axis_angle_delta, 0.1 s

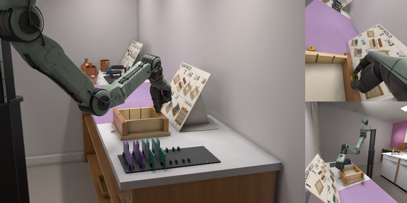R 170 719 100, 0 0 -100, -8 100 0, 11, tips 16 35 149, 23 75 151, 7 55 99, -14 49 88. Base. Camera 984 -833 559, -46 85 -24, 88 48 -1

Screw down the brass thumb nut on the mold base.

position: 0.0 0.0 0.0; rotation: -0.57 -0.34 -0.75 0.1; gripper: 0.0; thumb: 0.6 0.4 -0.1; index: -0.2 -0.2 -0.1; middle: 0.0 -0.1 0.0; ring: 0.0 0.0 -0.1
base: 0.0 0.0 0.0
